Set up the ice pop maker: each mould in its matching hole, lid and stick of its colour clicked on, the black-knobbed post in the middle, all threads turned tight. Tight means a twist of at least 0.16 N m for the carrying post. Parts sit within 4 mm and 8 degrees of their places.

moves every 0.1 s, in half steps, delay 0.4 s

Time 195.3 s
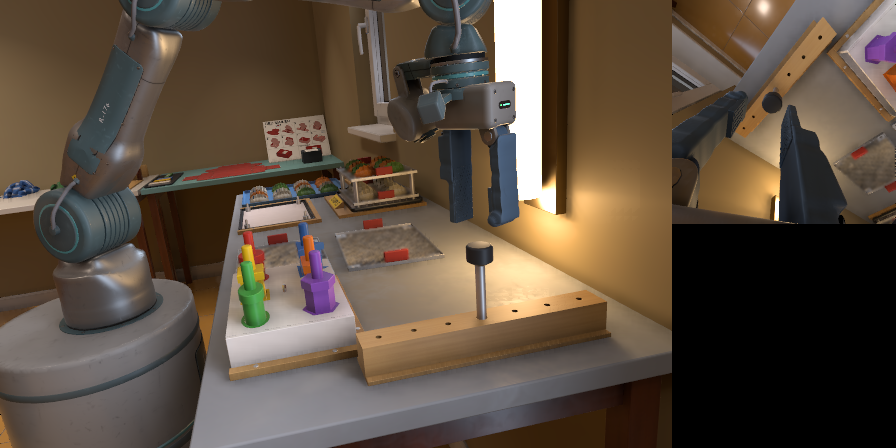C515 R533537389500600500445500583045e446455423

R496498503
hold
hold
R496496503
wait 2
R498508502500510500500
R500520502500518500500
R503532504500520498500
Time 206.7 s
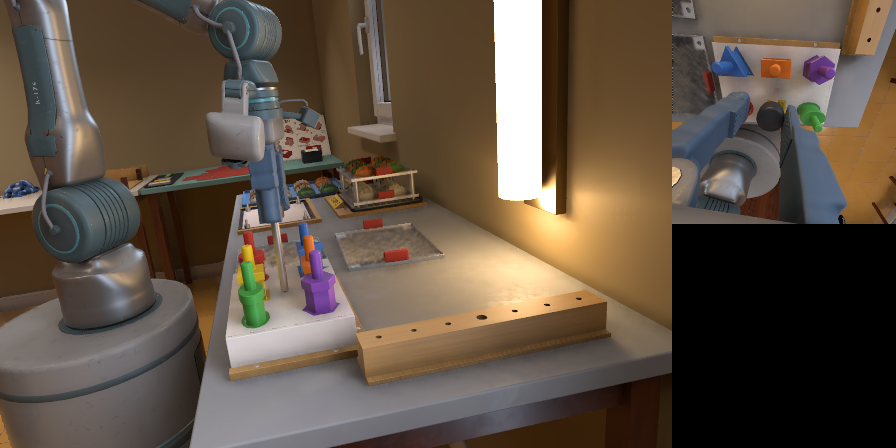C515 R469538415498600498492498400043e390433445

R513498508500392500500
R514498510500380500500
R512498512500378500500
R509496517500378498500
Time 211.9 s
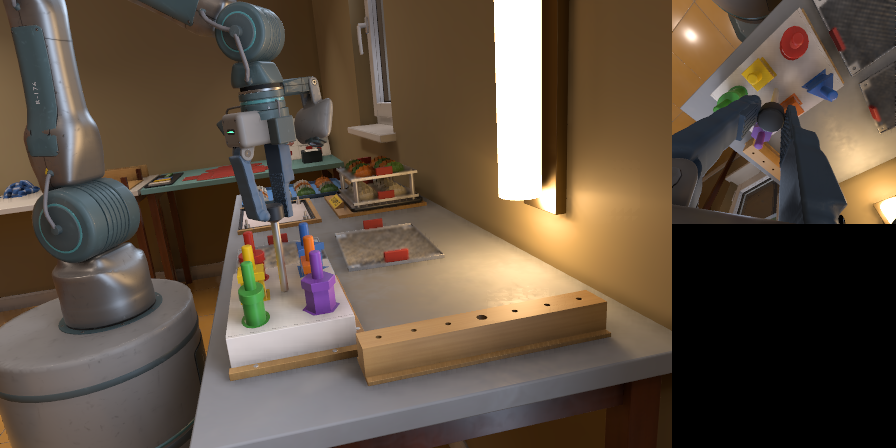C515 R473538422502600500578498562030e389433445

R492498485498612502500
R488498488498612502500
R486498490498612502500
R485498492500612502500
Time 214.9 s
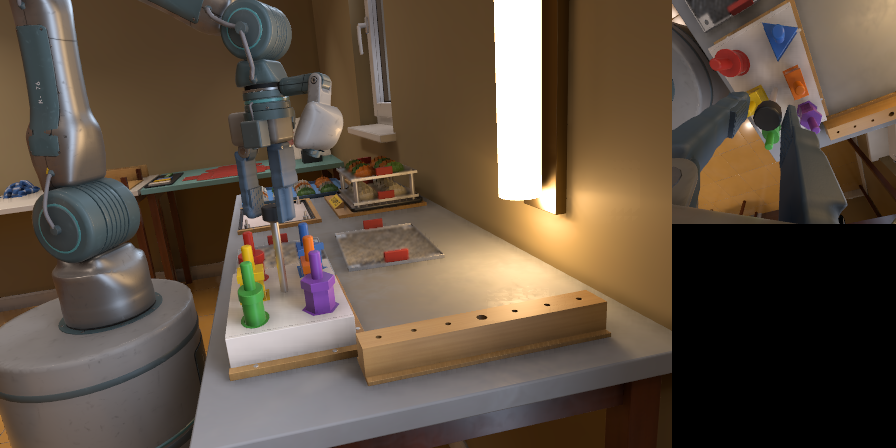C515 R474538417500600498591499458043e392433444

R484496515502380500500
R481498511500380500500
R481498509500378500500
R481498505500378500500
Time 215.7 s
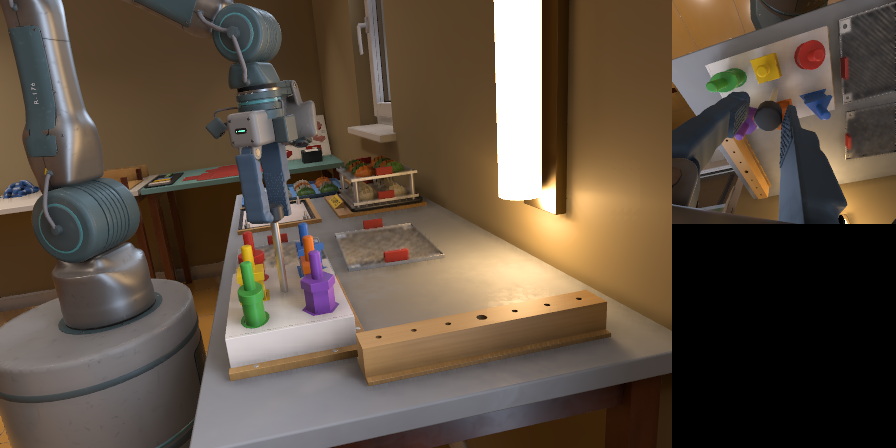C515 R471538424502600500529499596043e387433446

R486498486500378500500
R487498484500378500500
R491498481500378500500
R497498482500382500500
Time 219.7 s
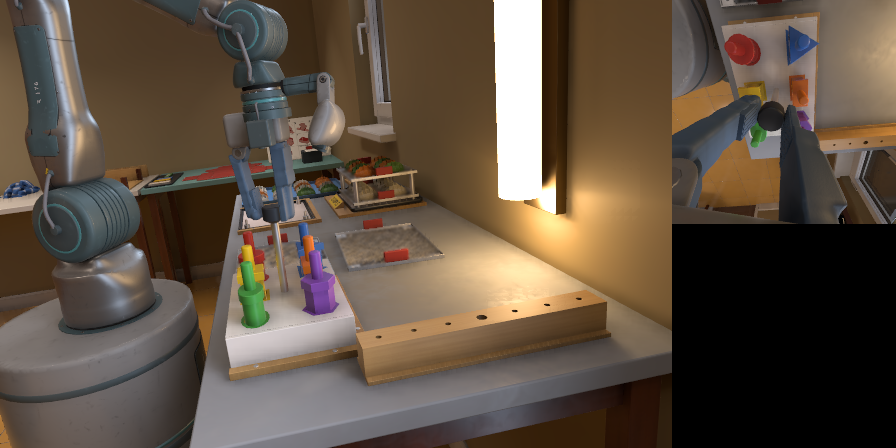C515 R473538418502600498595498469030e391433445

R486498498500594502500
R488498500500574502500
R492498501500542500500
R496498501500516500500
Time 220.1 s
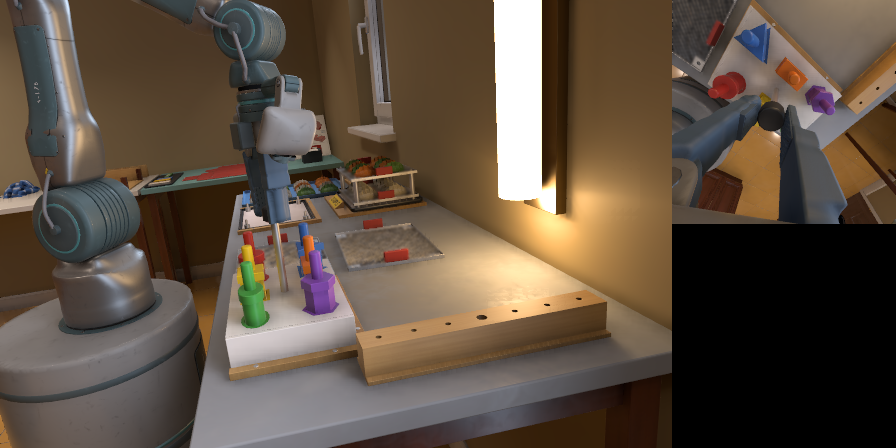C515 R471538416500600498545498411030e390433445

hold
hold
R498498500500500500513
hold
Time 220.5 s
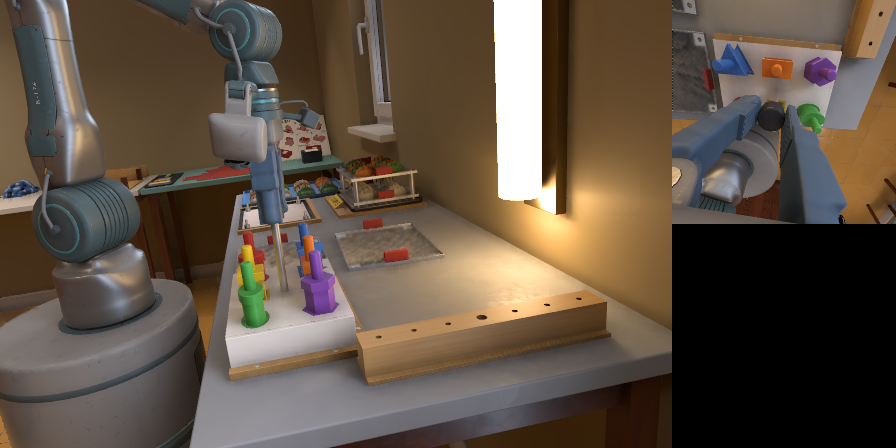C515 R469538416498600498494498400030e390433445

hold
hold
hold
hold
R496498501
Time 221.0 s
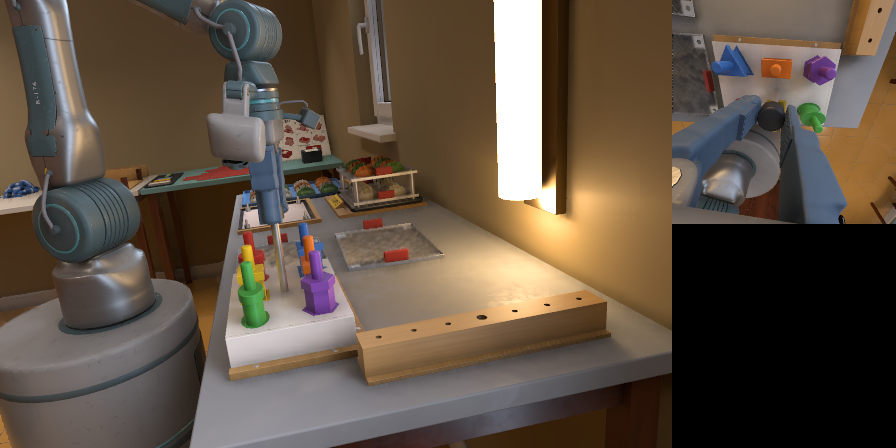C515 R469538416498600498493498400030e390433445

R495498497
R499498496500484500500
R506498497500458500500
R510498502500426500500
R513498506500400500500
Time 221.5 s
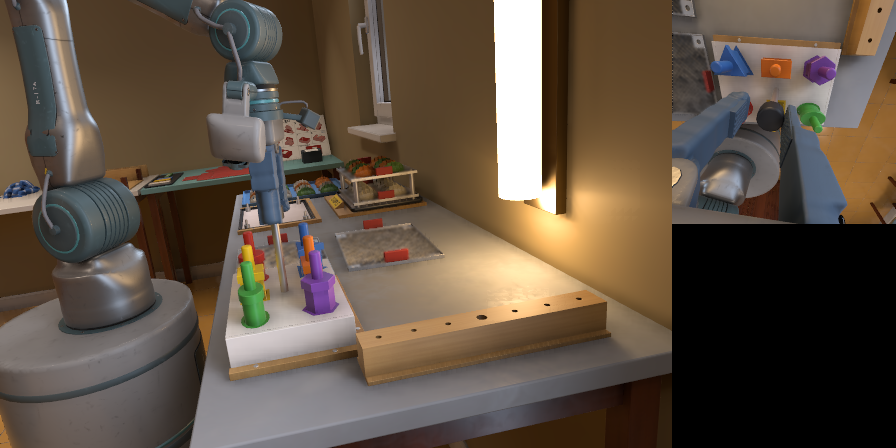C515 R469538415498600498493498400043e390433445

R514498510500384500500
R512498512500380500500
R510498515502378498500
R507496517502378498500
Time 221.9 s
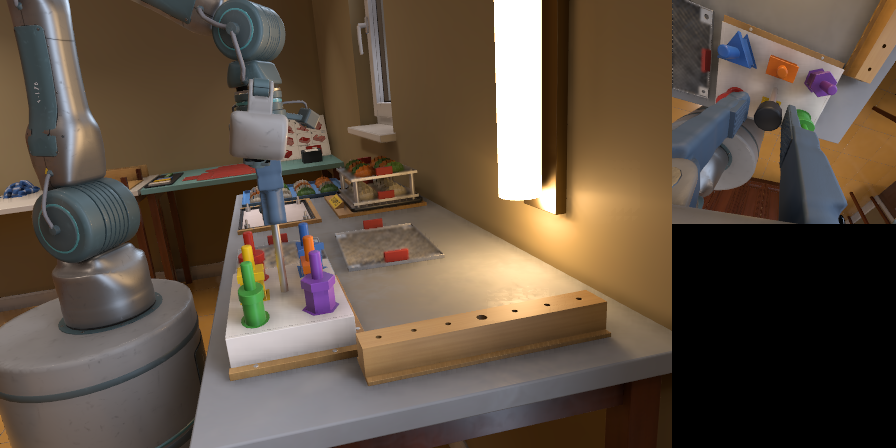C515 R471538415499600498529498404043e391433444

R503496518500378500500
R497498521500380500500
R493498519500380500500
R491498518502378500500
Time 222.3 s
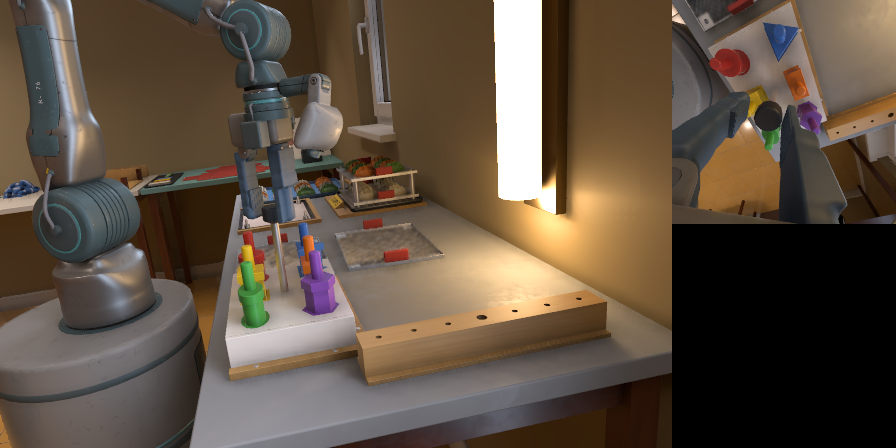C515 R474538418501600498591498459043e392433444

R486498516502378500500
R484498515502380500500
R481496511500380500500
R479498507500378500500
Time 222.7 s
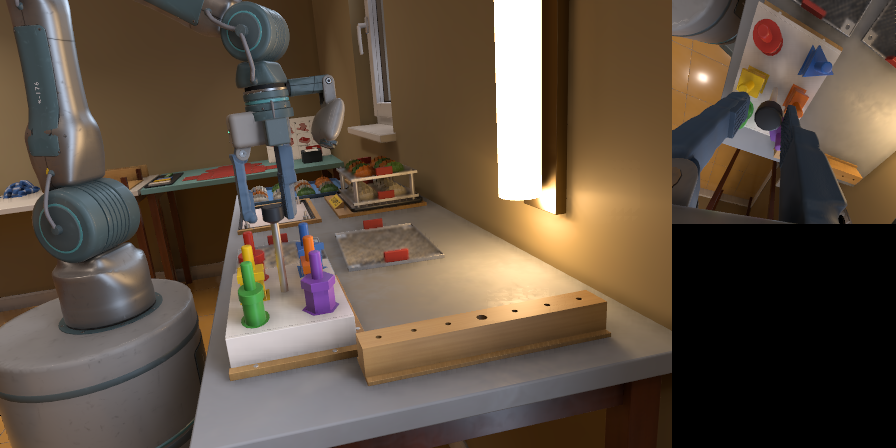C515 R474538421502600498591499542043e390433445

R478498503500378500500
R479498497502378500500
R481498493500378500500
R482498491500380500500
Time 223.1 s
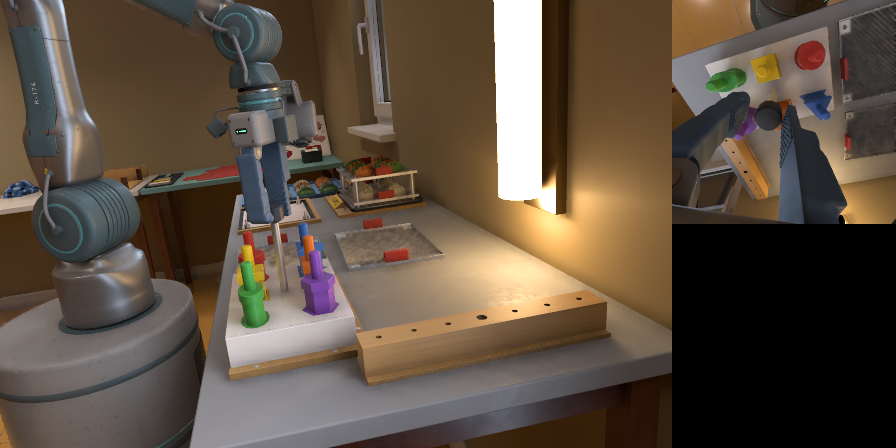C515 R471538424502600500528499596043e388433446

R484498488500380500500
R485498484500378500500
R489498483500378500500
R493498483500378500500
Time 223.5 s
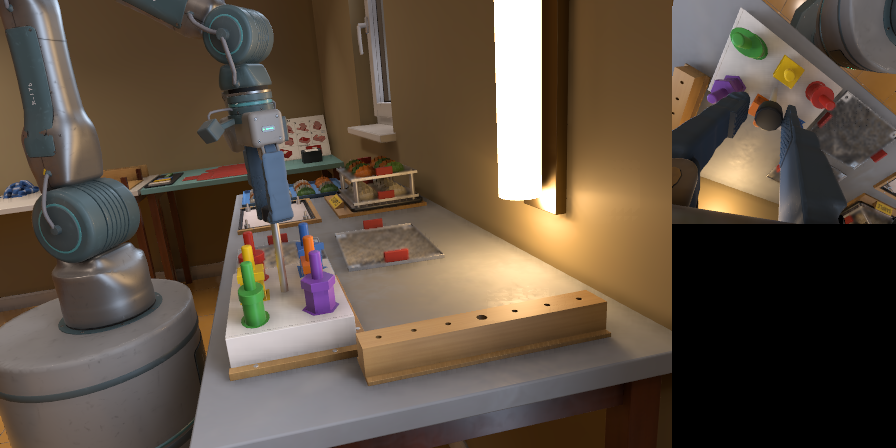C515 R467538423501600502445499584043e385433446

R500498484498390500500
R504498487498408500500
R505498493500436500500
R504498497500468500500
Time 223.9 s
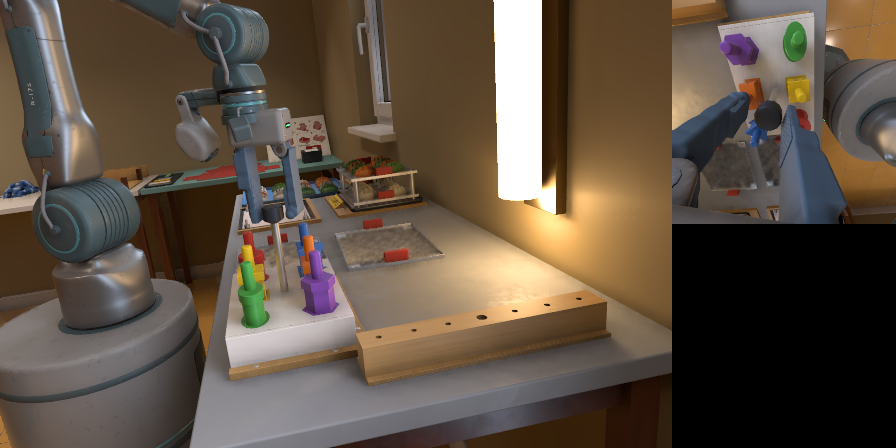C515 R465538420499600502401498514043e385433446

R500498500500492500460
R498498500500500498460
R498498500500502498460
hold
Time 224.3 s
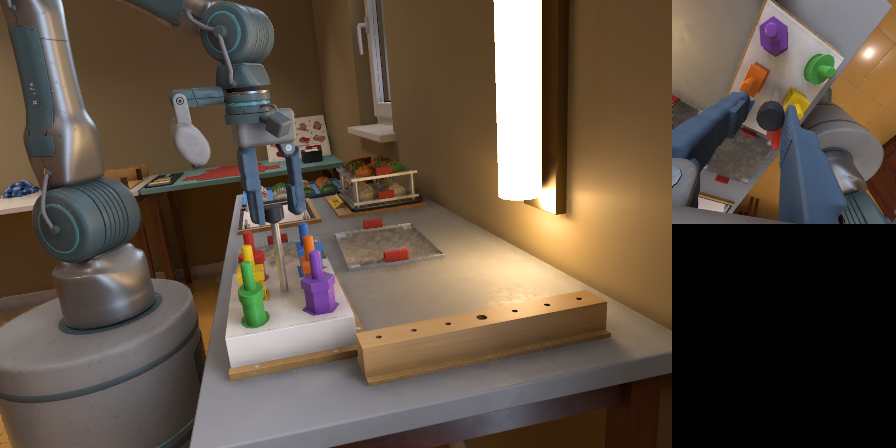C515 R466538418497600501410498457043e387433446

R498496502500500500469
R498496500500500500500
R496496503500514500500
R495498507500540500500
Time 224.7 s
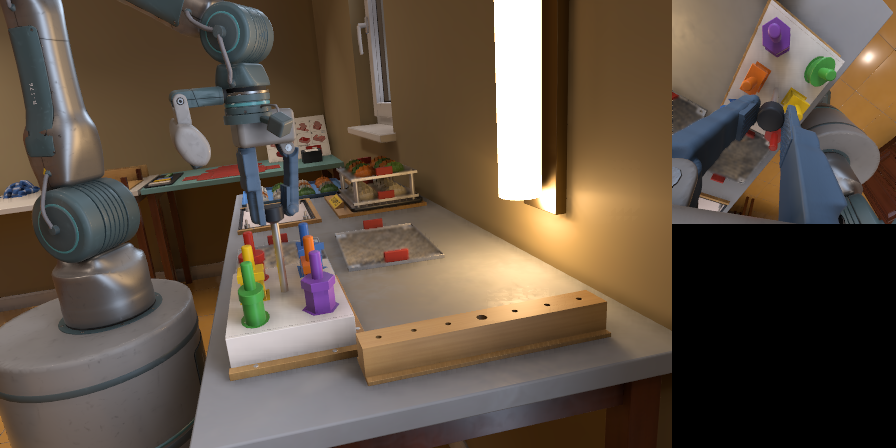C515 R466538418498600501410498457030e387433446

R495498509500570500500
R496496513500592500500
R498496514500606500500
R500498514500612500500
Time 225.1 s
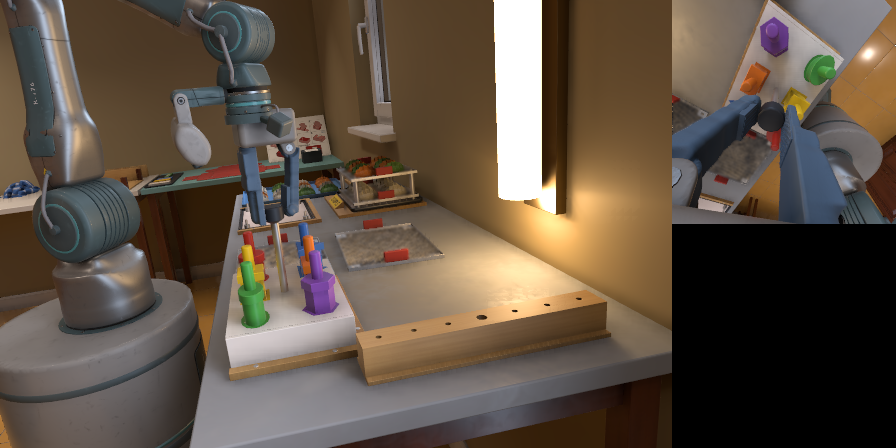C515 R466538418497600501407498462030e387433446

R504498514500612500500
R506498513500612500500
R510498511500612500500
R511498508500612498500
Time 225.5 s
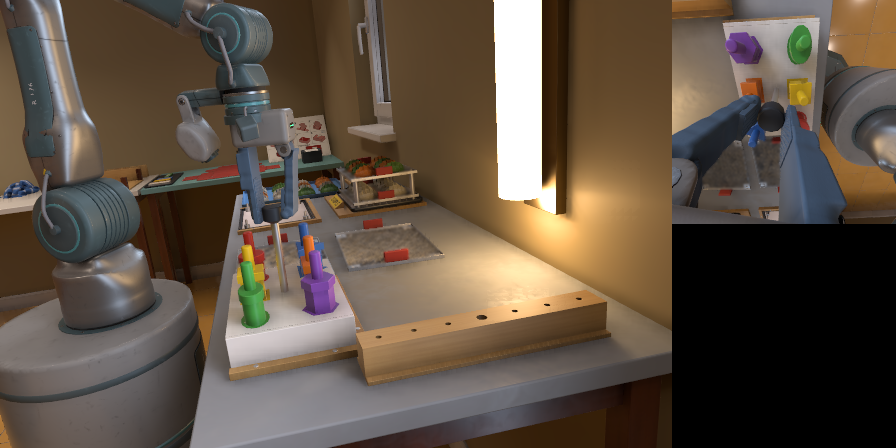C515 R466538420498600502404498527030e386433446

R511498504500612498500
R512498502500612498500
R512498500500612498500
R512498496500612498500
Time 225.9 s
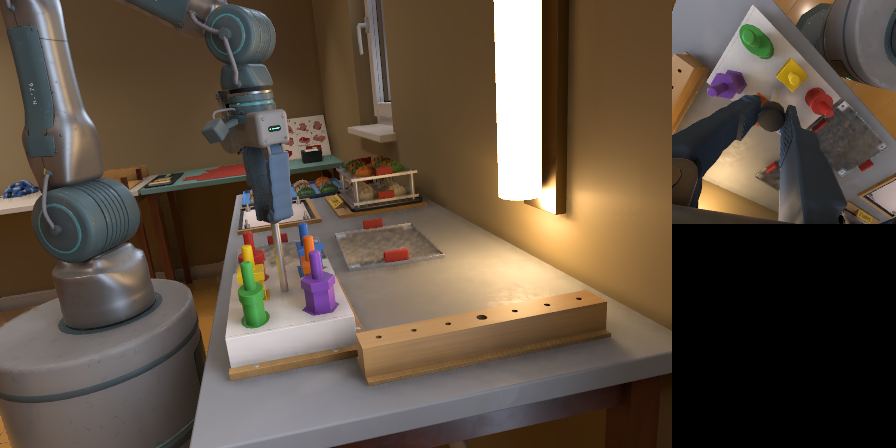C515 R468538423499600502452498588030e386433446

R511498494498612498500
R509498491498612498500
R506498489498612498500
R504498487498614500500
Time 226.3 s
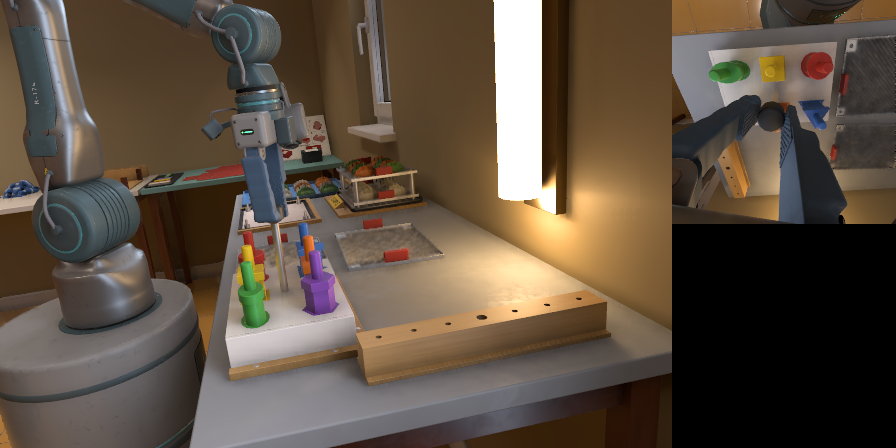C515 R471538423501600501529498596030e388433446

R502498488498612500500
R500498486498612500500
R496498486498612500500
R494498487498614500500
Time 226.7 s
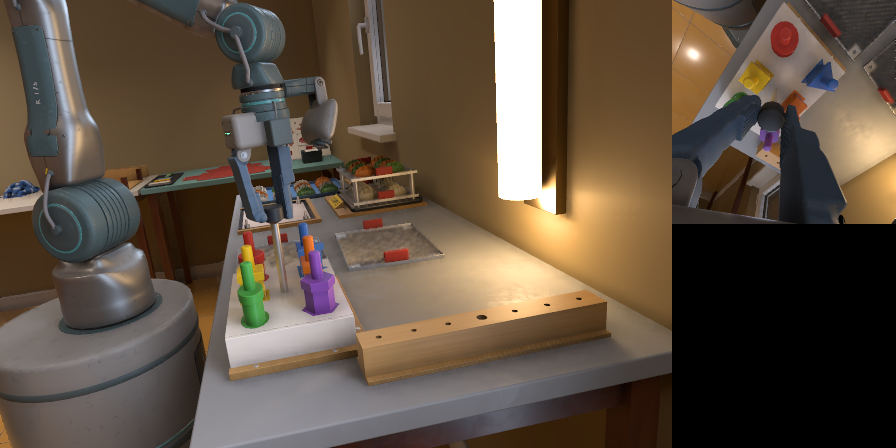C515 R473538421502600500588498547030e389433445

R490498487500612502500
R488498490500612502500
R487498492500612502500
R485498494500612502500
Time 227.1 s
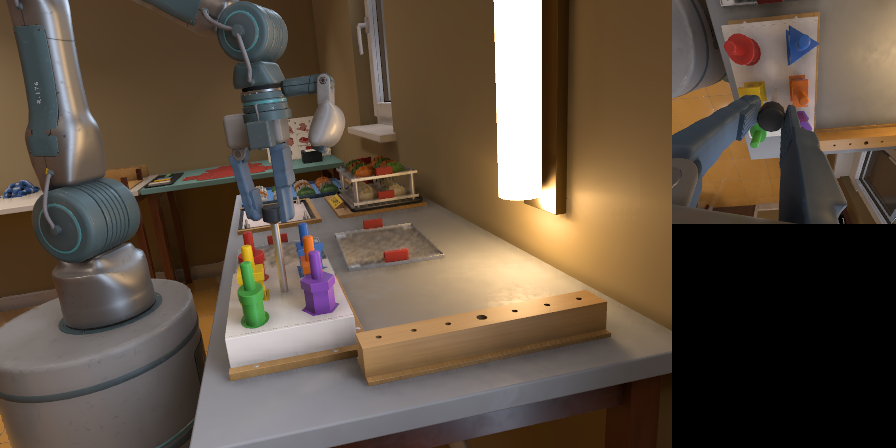C515 R473538418501600498595498470030e391433445

R485498496500602502500
R486498500500586502500
R490496502500560502500
hold
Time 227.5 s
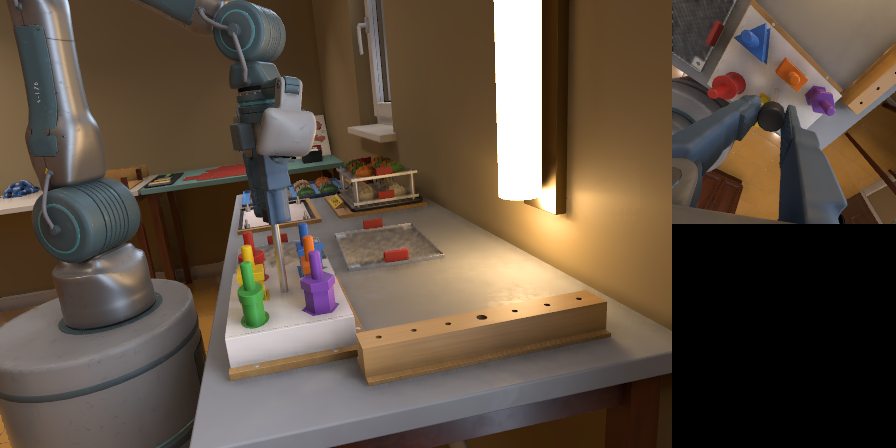C515 R471538416500600498545498411030e391433445

R496496501500508500500
hold
hold
R498496500500500500513
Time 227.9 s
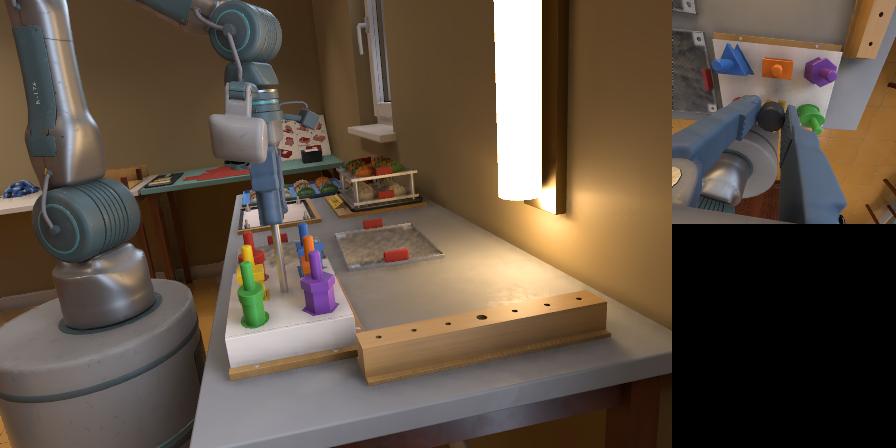C515 R469538416498600498493498400030e390433445

hold
hold
R498498502
R498498500
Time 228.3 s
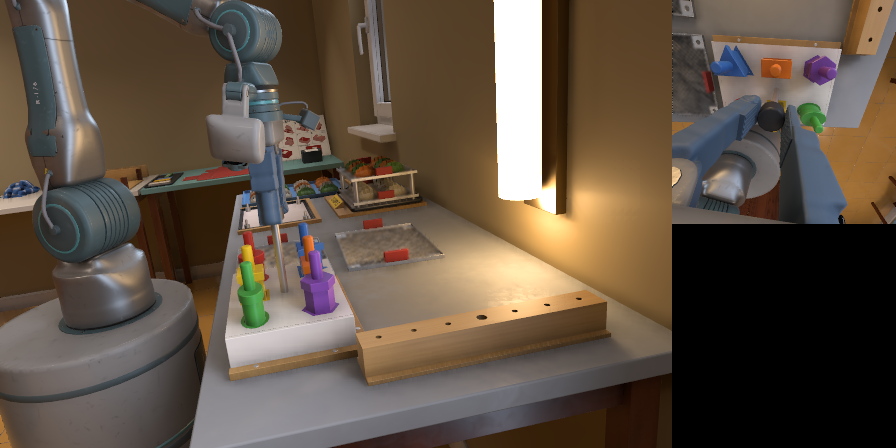C515 R469538416498600498492498400030e390433445

R497498496
R499498496500484500500
R504498497500456500500
R509498503500426500500
R513498506500400500500
